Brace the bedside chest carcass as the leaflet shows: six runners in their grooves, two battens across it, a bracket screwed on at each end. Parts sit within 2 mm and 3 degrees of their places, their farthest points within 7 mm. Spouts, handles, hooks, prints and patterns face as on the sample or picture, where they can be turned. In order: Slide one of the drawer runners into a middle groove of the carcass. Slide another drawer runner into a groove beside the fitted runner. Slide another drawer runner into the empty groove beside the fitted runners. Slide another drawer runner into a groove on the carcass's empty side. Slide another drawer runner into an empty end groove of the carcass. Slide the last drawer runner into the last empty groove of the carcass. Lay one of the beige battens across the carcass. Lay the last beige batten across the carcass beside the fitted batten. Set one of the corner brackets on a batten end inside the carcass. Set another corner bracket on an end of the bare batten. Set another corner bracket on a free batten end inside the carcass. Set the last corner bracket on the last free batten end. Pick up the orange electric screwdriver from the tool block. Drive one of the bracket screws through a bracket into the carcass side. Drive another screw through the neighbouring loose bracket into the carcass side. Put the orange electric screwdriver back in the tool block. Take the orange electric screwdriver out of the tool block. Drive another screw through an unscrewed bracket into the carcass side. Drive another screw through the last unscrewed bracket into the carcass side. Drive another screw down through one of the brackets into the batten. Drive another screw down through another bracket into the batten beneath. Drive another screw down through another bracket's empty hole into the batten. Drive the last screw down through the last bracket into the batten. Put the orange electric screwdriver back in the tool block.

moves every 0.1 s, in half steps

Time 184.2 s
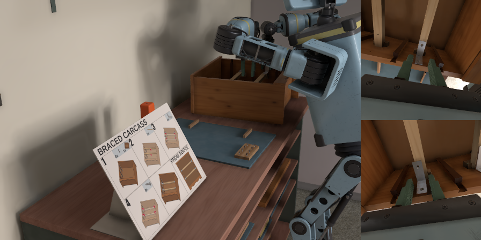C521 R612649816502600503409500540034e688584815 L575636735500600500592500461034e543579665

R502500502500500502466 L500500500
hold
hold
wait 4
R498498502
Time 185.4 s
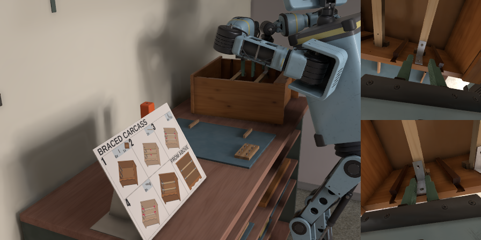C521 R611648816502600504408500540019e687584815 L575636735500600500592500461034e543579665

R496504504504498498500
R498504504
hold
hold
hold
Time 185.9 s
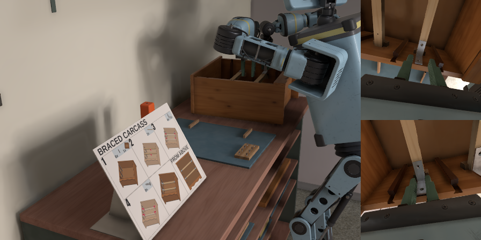C521 R611648816503600505408501539019e686584815 L575636735500600500592500461034e543579665

R500502502502500500515
hold
hold
hold
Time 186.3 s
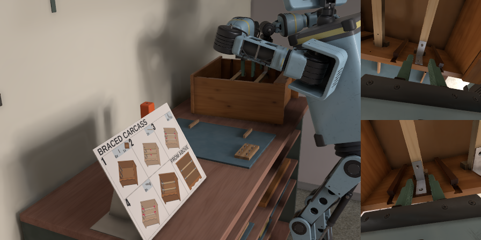C521 R611649817503600505408500539034e686584815 L575636735500600500592500461034e543579665

hold
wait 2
R500496500 L487500493500494500500
R500488496 L470500483500486500500
R497472492 L447500469500476500500
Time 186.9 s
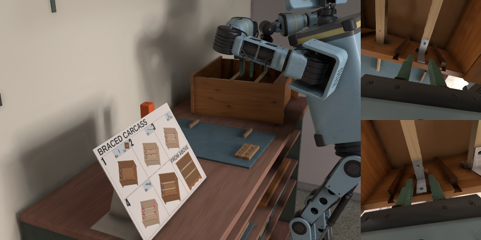C521 R611648816503600506408500539034e686583815 L572636733500600500594500466034e542579662

R493456489 L425500455500468500500e476496438
R493448487 L404500443500460500500e475494422
R495450488 L391498436500454500500
R497468494 L387500432500450500500
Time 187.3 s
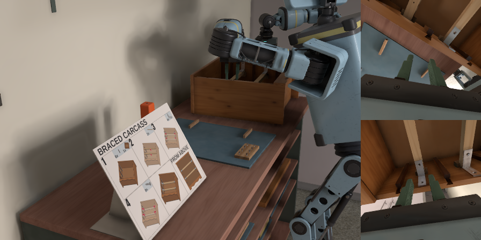C521 R610637814503600506408500539034e685579814 L552636721500600500600500495034e536579646

R498484498 L387500432500450500532
R500494500 L387502432500452500500
L389504434500452500500
L391510434500450502500
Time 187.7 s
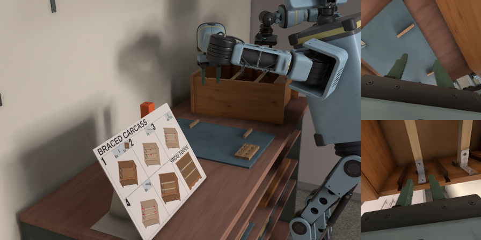C521 R610635814503600506408500539034e685579814 L527637706501600500595499532064e534582629

L391520436498450502500e498510458
L392532438498452500500e499516466
L394540440500452500500e499522470
L396546438500452502500e498524480
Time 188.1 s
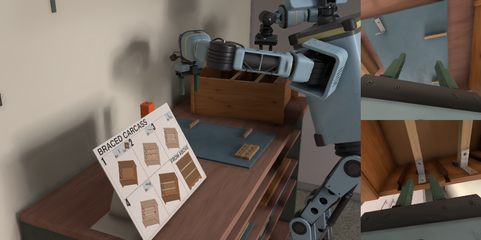C521 R610635814503600506408500539034e685579814 L503643692501600500576500565066e533586621

L396548438500452502500e497526490
L398548441500452502500e496528502
L404550445500454500500e496528516
R498498500 L419546455500462502500
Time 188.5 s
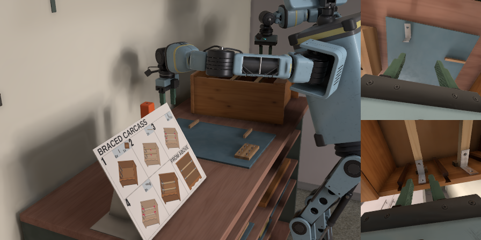C521 R610635814503600506408500539034e685579814 L481654678501600500547500588066e532592622

L440544465500472502500
L464536481500484502500
L483524494500494502500
L494510499
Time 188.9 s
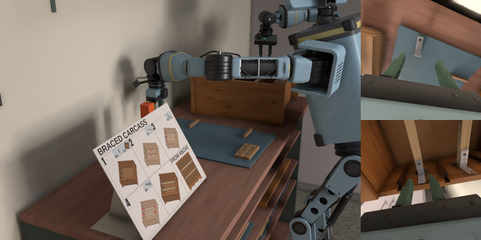C521 R609635814503600506408500539034e685579814 L472662672500600500534500594066e532597625

L498502500500500500500
hold
hold
hold
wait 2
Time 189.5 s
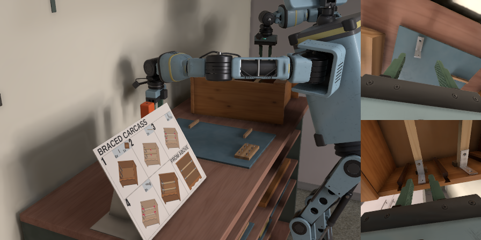C521 R609635814503600506408500539034e685579814 L472662672500600500534500594066e532597626

R502500502
hold
hold
hold
L502506498500498500467
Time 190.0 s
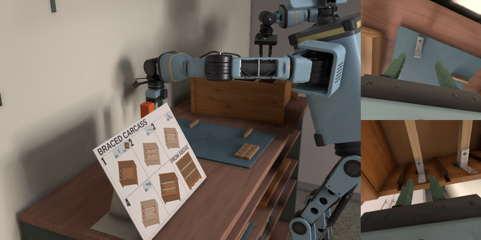C521 R610635814503600506408500539034e685579814 L472662673500600500534500594066e532597626

L504514496
L505528491
L505540491
L505550491500498500500
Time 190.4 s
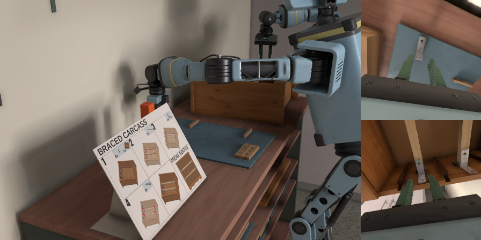C521 R610635814503600506408500539034e685579814 L473669671500600500533500594033e532599624

L504554496
L502554498
L500546500
L500532500
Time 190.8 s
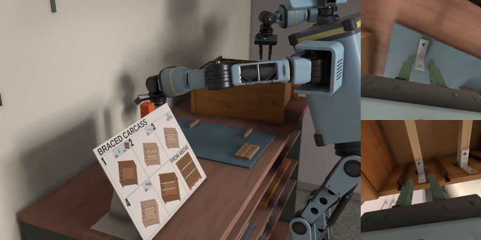C521 R610635814503600506408500539034e685579814 L474680670500600500532500595033e532605625

L500522500
L498512500
hold
hold
hold
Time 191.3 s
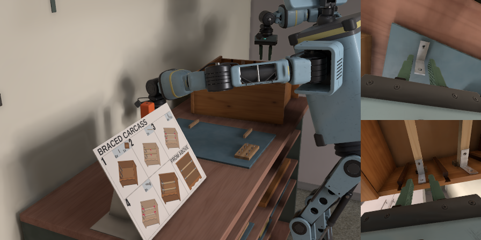C521 R610635814503600506408500539034e685579814 L473682670500600500532500595033e532606626

L502500500500500502467
hold
L500500500
hold
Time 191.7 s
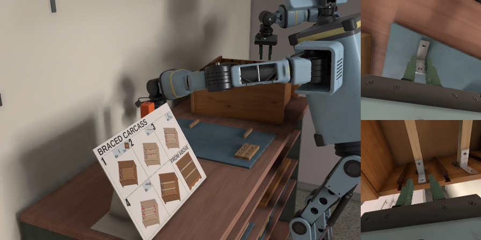C521 R610635814503600506408500539034e685579814 L473682670499600500532500595019e532606625

hold
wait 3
L500492500
L502482502500502500500
L509462509500506500500
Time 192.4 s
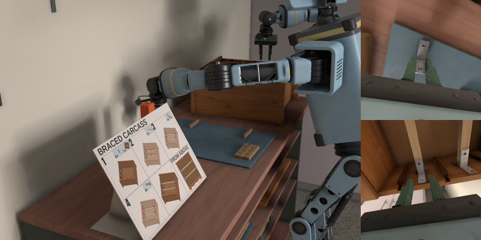C521 R610635814503600506408500539034e685579814 L474680671499600500533500594019e532605624

L520444520500512498500
R500500500 L534428537500522498500
L547416550500532500500
L556408559498538500500
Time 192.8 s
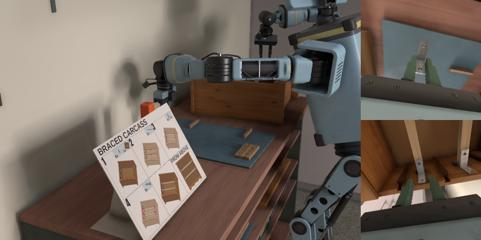C521 R610635814503600506408500539034e685579814 L482663680499600500551501586019e532597622

L560406563498540498500
L563406566498542498500e504450524
L563408568500542500500e505448530
L563408566500542500500
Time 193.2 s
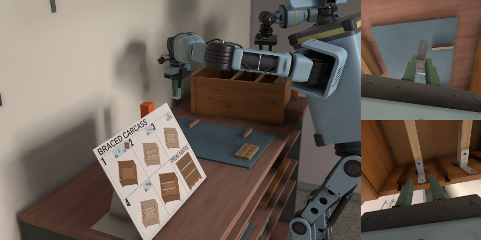C521 R610635814503600506408500539034e685579814 L496642695499600499576501565019e533587627

L563410566498542498500
L565422572498542498500
L572440578500542500500
L578460583500542500500
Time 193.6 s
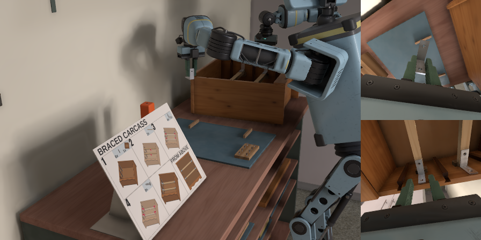C521 R610635814503600506408500539034e685579814 L510626711499600499593502538019e535579638

L583478589500542498500
L585492594498542498500
L587500596498540500500e528492586
L589502596500542500500e534492587
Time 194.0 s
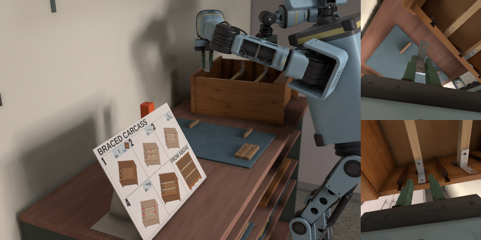C521 R610635814503600506408500539034e685579814 L530625732499600498600501506019e540576655

L587502592500542500500
L576518583500542500500
L563536568500540500500
L540556544500536498500
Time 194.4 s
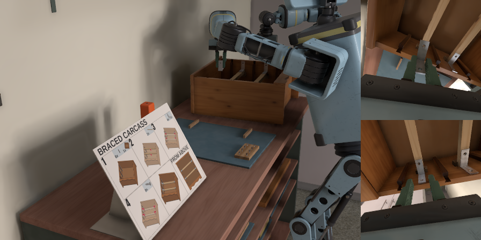C521 R610635814503600506408500539034e685579814 L545630749499600498597501475019e548578672

L522570522500532498500
L506568501500524500500
L497554492500516500500
L495532490
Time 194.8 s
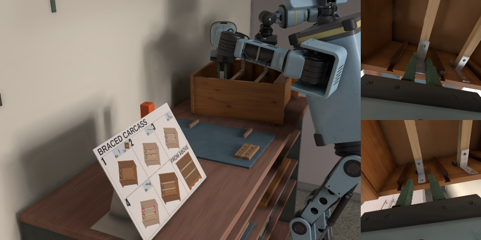C521 R610635814503600506408500539034e685579814 L546644749499600497591500459019e547586674

L497514494
L498502498
hold
hold
L498504496
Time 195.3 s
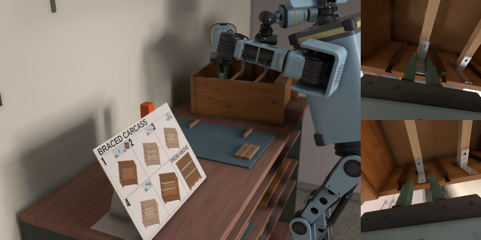C521 R610635814503600506408500539034e685579814 L546644749499600497591500460019e547587674

L497508492502500500500
L495512488502502500500
L495516486502502498500
L493520485502502498500
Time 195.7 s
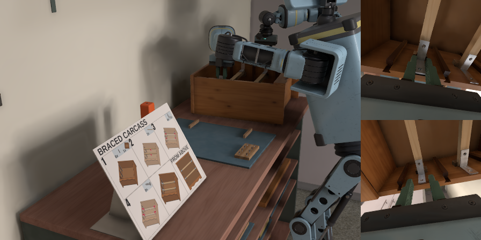C521 R610635814503600506408500539034e685579814 L545648746500600499591500459019e545588671

L495520486
L495514490502500500500
L497510494
L498506498
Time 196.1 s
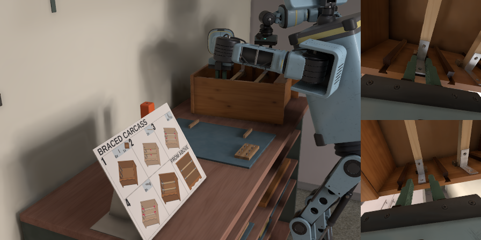C521 R610635814503600506408500539034e685579814 L544650745500600500591500459019e543590668

hold
L498504498
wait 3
L498502498500500500515
hold
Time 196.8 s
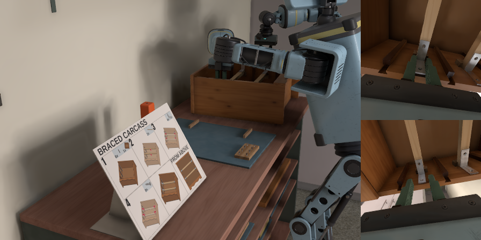C521 R610635814503600506408500539034e685579814 L544650745500600500591500459026e543590668

hold
hold
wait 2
L500500498498500502500
L502500498
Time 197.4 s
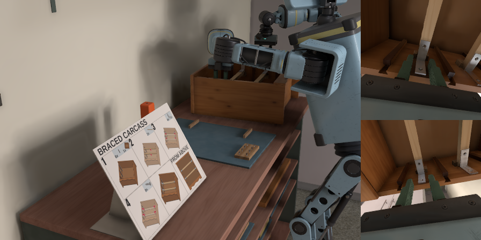C521 R610635814503600506408500539034e685579814 L544651745500600500591500459034e543590668

L502498500498500502500
hold
L500498500498500500500
L500500500498500500466
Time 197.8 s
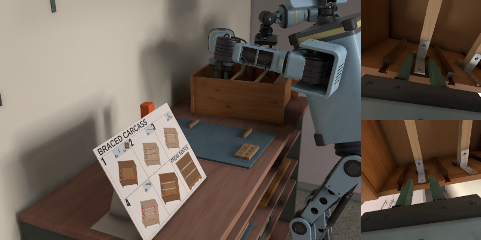C521 R610635814503600506408500539034e685579814 L544650744499600498591500459034e543590669

hold
hold
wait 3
L500498500
hold
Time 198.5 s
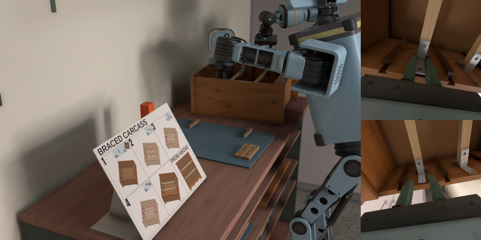C521 R610635814503600506408500539034e685579814 L544650744499600498591500459019e543590669

L500498500498502500500
L500500498
L500504498
L498504498500500502500
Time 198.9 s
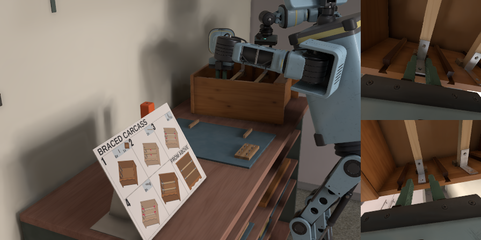C521 R610635814503600506408500539034e685579814 L544650744499600497591500458019e544590669

L498504498
hold
hold
hold
L498502498498500500515
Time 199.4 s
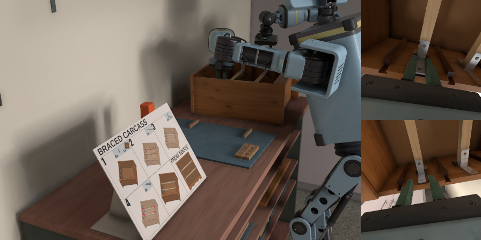C521 R610635814503600506408500539034e685579814 L544650744498600498591501458019e544589669

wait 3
L500500498
hold
hold
L502494500
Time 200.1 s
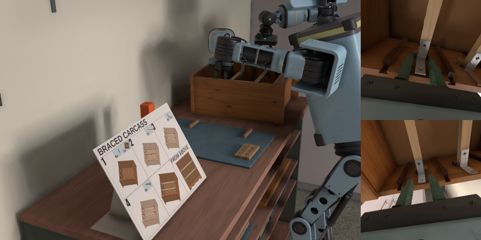C521 R610635814503600506408500539034e685579814 L544651744498600497591500459034e544590670

L502486502
L503470506
L501454506
L491438491
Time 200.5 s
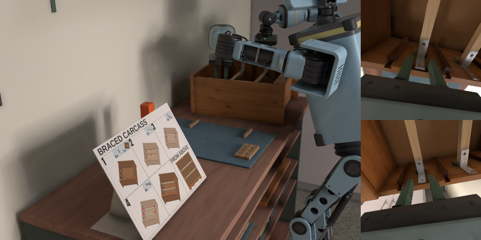C521 R610635814503600506408500539034e685579814 L544644745498600497591500458034e545587670

L479430470498500500500
L460432443494500503500
L446438421492500503500e480458440
L437450408492500503500
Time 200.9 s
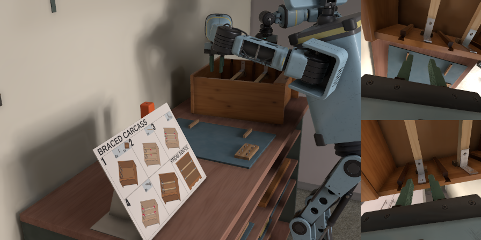C521 R610635814503600506408500539034e685579814 L536629734496600493591501458034e542578661

L432460400492500503500
L428474394492500503500
L426486393492500503540
L423494391492500503540
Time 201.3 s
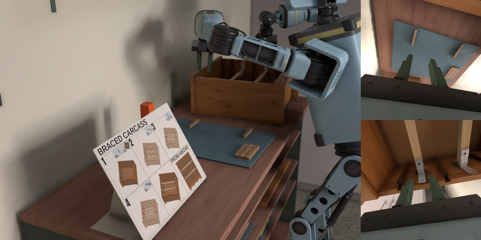C521 R610635814503600506408500539034e685579814 L521623711494599488591500458044e537576642

L425498391492500505540
L425500391492500505500
L425498391492500503500e499504426
L425500391492500503500e502502434
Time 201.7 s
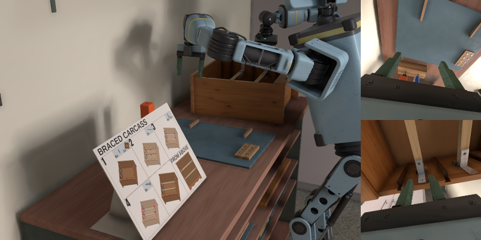C521 R610635814503600506408500539034e685579814 L504623686492598483591500458084e535577624

L426500393492500503500e504504439
L423500391492500505500e505506445
L424496393492500505500
L425500391492500503500
